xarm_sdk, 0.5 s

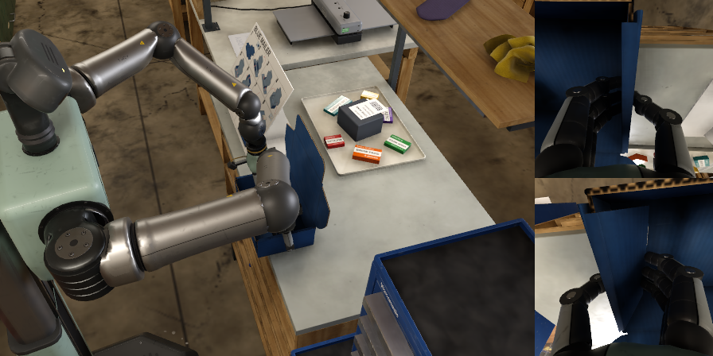R 561 -37 36, 13 -1 -99, 13 99 0, 41, tips 0 -24 145, 23 37 147, 0 34 147, -23 32 147. L 594 193 35, 14 -4 -99, 19 98 -1, 4, tips 0 15 144, 23 -9 143, 0 -7 144, -23 -5 144. Base. Camera 157 -859 1225, 27 64 -72, 92 -40 -1
right.set_servo_cartesian([560.7, -36.8, 35.6, 179.7, 7.8, 172.2])
right.set_gripper_position(276)
right.move_thumb(0.0, -24.3, 145.1)
right.move_index(23.0, 37.2, 146.8)
right.move_middle(0.0, 34.3, 146.7)
right.move_ring(-23.0, 32.0, 146.6)
left.set_servo_cartesian([594.4, 193.4, 34.9, -179.3, 8.3, 169.1])
left.set_gripper_position(25)
left.move_thumb(0.0, 14.6, 143.7)
left.move_index(23.0, -8.9, 143.4)
left.move_middle(0.0, -6.9, 143.6)
left.move_ring(-23.0, -5.3, 143.9)
base.move(0.0, 0.0, 0.0)

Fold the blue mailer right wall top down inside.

right.set_servo_cartesian([560.1, -45.2, 33.8, 179.8, 7.7, 172.2])
right.set_gripper_position(206)
right.move_thumb(0.0, -13.6, 145.2)
right.move_index(23.0, 37.4, 146.3)
right.move_middle(0.0, 33.9, 146.7)
right.move_ring(-23.0, 31.5, 146.4)
left.set_servo_cartesian([592.7, 194.9, 28.0, -179.2, 7.8, 169.3])
left.set_gripper_position(2)
left.move_thumb(0.0, -0.5, 137.7)
left.move_index(23.0, -2.8, 140.8)
left.move_middle(0.0, 5.0, 137.8)
left.move_ring(-23.0, 7.6, 137.6)
